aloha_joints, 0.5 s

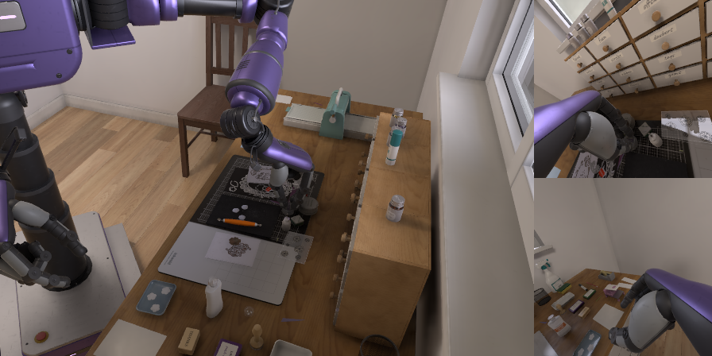R joints 88 16 -114 128 -164 90 -7, 618 74 921, 36 64 -68, 86 -52 -4, 37, tips 27 38 218, 26 126 219, 11 76 130, -17 70 116, -37 68 104. L joints 82 81 -107 122 43 -91 132, 528 720 801, 1 1 -100, -13 -99 -1, 6, tips 22 -66 218, 42 -94 220, 11 -103 220, -17 -70 110, -37 -70 99. Torso joints 480. Camera 1391 147 1684, -69 39 -61, 47 88 4
[1.423, 1.418, -1.864, 2.124, 0.758, -1.594, 2.308, 0.03, 0.022, -0.066, 0.218, 0.042, -0.094, 0.220, 0.011, -0.103, 0.220, -0.017, -0.070, 0.110, -0.037, -0.070, 0.099, 1.530, 0.280, -1.996, 2.228, -2.866, 1.569, -0.123, 0.22, 0.027, 0.038, 0.218, 0.026, 0.126, 0.219, 0.011, 0.076, 0.130, -0.017, 0.070, 0.116, -0.037, 0.068, 0.104, 0.480]

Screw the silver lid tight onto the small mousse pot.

[1.348, 1.625, -1.891, 2.178, 0.480, -1.063, 1.720, 0.00, 0.028, -0.090, 0.210, 0.039, -0.080, 0.215, 0.010, -0.091, 0.215, -0.018, -0.072, 0.100, -0.037, -0.072, 0.091, 1.533, 0.276, -1.993, 2.225, -2.861, 1.571, -0.126, 0.22, 0.027, 0.038, 0.218, 0.026, 0.126, 0.219, 0.011, 0.076, 0.130, -0.017, 0.070, 0.116, -0.037, 0.068, 0.104, 0.478]
